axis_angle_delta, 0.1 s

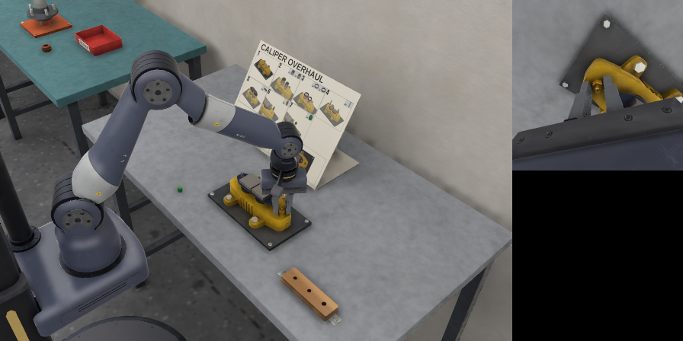R 495 -222 69, 0 1 -100, -81 59 0, 21. Base. Camera -194 -954 1043, 49 59 -64, 77 -63 0

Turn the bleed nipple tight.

position: 0.1 0.0 0.0; rotation: -0.01 -0.01 1.00 27.0
base: 0.0 0.0 0.0
